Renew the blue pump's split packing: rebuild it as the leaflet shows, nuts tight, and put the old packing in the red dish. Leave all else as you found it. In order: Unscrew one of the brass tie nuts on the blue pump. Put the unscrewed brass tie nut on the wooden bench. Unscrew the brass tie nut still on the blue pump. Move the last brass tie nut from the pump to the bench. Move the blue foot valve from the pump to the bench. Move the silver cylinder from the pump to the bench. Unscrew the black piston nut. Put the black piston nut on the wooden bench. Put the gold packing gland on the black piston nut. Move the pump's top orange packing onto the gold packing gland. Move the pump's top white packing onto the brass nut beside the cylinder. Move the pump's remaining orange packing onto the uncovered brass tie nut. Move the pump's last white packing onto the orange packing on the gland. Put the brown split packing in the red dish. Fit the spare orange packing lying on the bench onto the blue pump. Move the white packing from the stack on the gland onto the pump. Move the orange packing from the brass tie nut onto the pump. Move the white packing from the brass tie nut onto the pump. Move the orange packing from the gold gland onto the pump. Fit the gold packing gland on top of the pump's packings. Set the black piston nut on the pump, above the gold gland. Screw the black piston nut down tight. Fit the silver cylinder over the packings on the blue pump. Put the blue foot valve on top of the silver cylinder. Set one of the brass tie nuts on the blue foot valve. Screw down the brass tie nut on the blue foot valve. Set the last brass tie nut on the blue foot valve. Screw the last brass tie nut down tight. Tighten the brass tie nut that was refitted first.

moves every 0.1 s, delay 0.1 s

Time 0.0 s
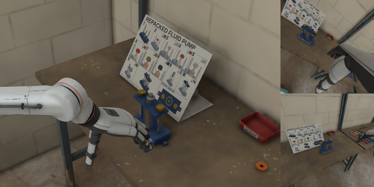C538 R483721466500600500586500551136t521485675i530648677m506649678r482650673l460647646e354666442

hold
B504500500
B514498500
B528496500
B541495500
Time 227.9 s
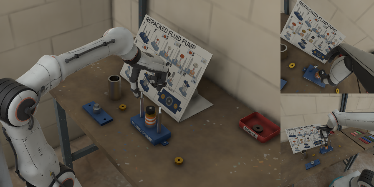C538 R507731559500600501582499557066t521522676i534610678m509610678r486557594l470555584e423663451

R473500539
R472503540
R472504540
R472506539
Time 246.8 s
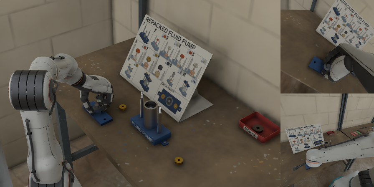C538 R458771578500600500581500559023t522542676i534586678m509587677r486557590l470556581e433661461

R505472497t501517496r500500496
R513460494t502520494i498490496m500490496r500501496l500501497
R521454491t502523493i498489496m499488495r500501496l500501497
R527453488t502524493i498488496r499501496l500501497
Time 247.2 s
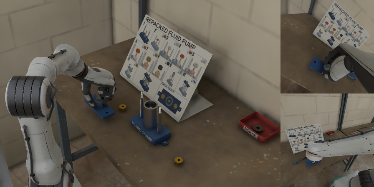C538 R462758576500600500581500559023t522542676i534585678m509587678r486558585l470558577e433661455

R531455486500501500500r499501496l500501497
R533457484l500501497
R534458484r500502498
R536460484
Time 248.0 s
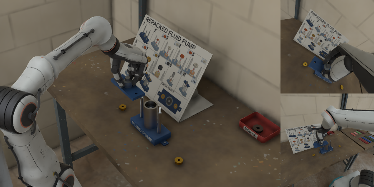C538 R490727563499600501581500558022t522543676i534585678m509587678r486560580l469559572e424664445

R544492480499501499500
R534504484
R523513489
R511515494500501499500
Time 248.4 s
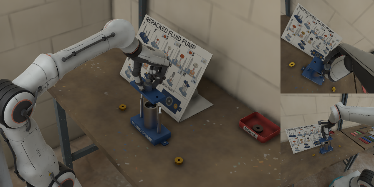C538 R510725553499600500582501558022t522543676i534585678m509587678r486560580l469559572e421663450

R503511498
R500506499
hold
hold
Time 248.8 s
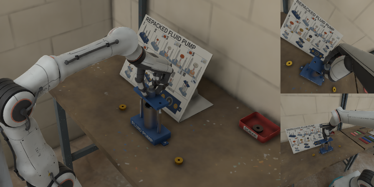C538 R512730553499600500582500557022t522543676i534585678m509587678r486560580l469559572e421663451

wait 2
R500499500
R500500500
R500501500
R500502500
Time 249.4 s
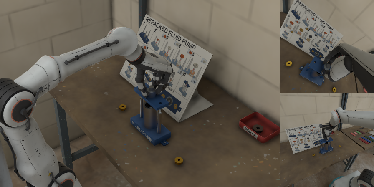C538 R512730553500600500582500557022t522543676i534585678m509587678r486560580l469559572e421663451

R500503500
R500504499
R500503499
R500503499
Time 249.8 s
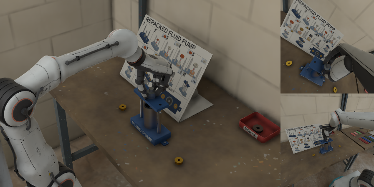C538 R512732553500600500582500557022t522543676i534585678m509587678r486560580l469559572e421663451

R500503499
R500503499
R500503499
R500503499
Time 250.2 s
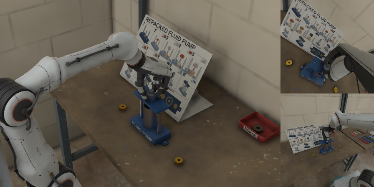C538 R512734553500600500582500557022t522543676i534585678m509587678r486560580l469559572e421663451

R500503499
R500503499
R500503499
R500503500
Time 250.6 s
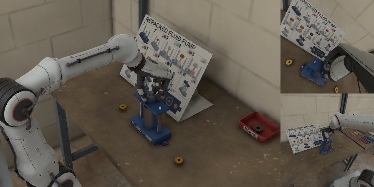C538 R512737553500600500582500557022t522543676i534585678m509587678r486560580l469559572e421663451

R500503500
R500502499
R500502499
R500502499
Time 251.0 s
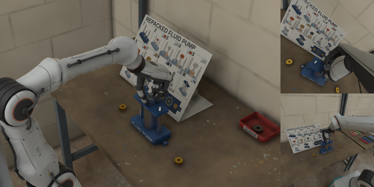C538 R512738553500600500582500557022t522542676i534585678m509587678r486560580l469559572e422663451

R500498499
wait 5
R500500499t501517496i498492498m500492497
R500499499t500505499i500498499m500498499
Rt500499500i500501500m500501500
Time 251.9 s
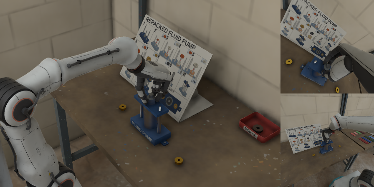C538 R512739553500600500582500557022t522542676i534585678m509587678r486560580l469559572e422663451

Rt500499500i500501500m500501500
Rt500498500i500502500m500502500
Rt500498500i500502500m500502500
Rt500494500i500508500m500508500r500499502l500499502
Rt500494500i500510500m500509500r500499505l500498505
Rt500497500r500499505l500498504
